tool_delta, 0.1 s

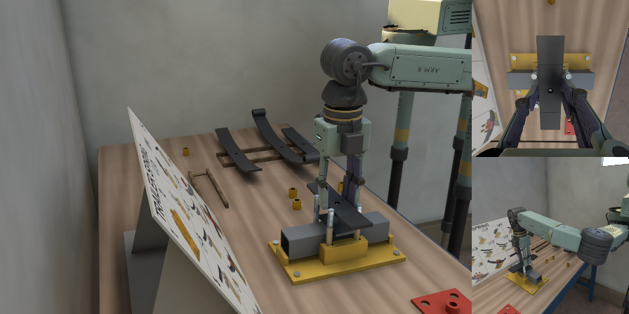R 172 391 730, -1 100 0, 96 1 27, 41. Base. Camera 515, -1 39 92, 100 3 0

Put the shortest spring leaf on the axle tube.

R500500504500500500489
